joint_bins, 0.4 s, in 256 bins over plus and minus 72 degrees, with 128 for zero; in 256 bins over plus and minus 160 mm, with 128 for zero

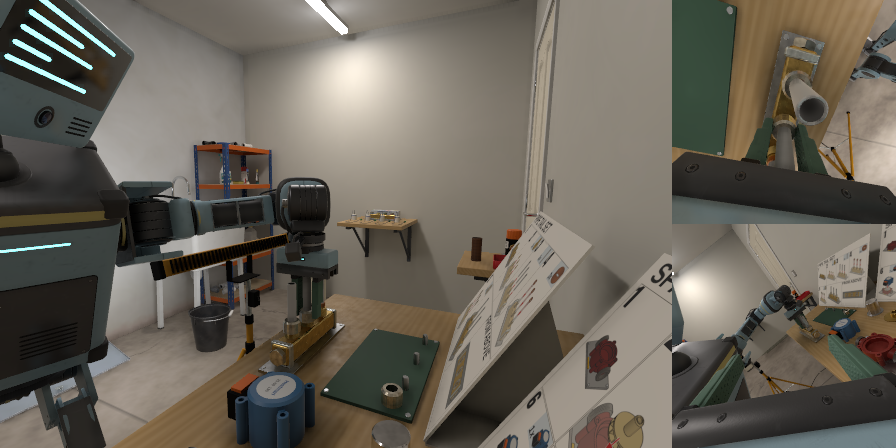R joints 71 28 0 121 -67 80 1, 426 -140 277, 0 100 -7, 92 -3 -39, 110. L joints 135 74 -96 113 -83 95 -34, 448 392 76, 0 -1 -100, -96 -29 0, 29. Torso joints 347. Camera 901 -47 324, -65 75 -13, 76 65 0

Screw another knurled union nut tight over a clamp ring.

128 128 128 128 128 128 128 255 126 128 130 128 127 128 44 45 128
